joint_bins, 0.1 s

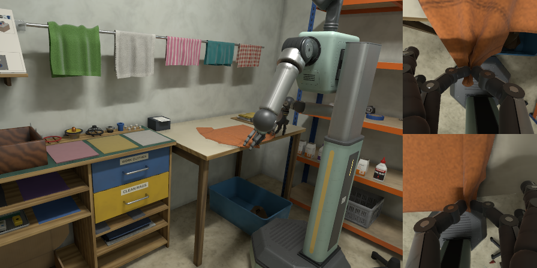R joints -19 16 -26 122 24 -83 98, 380 -171 793, 30 0 -95, -2 -100 -1, 1, tips 0 -13 143, 23 78 145, 0 6 144, -23 77 145. L joints -4 37 -62 128 32 -85 125, 308 121 793, 29 0 -96, -1 -100 0, 0, tips 0 11 143, 23 -78 145, 0 -6 143, -23 -77 146. Torso joints 804. Base. Camera -583 1369 1286, 71 -64 -29, -66 -75 6

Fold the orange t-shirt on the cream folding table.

129 129 127 130 128 125 129 0 128 128 128 128 128 128 128 128 128 128 128 128 132 129 126 132 128 123 130 0 128 128 128 128 128 128 128 128 128 128 128 128 128 128 128 128
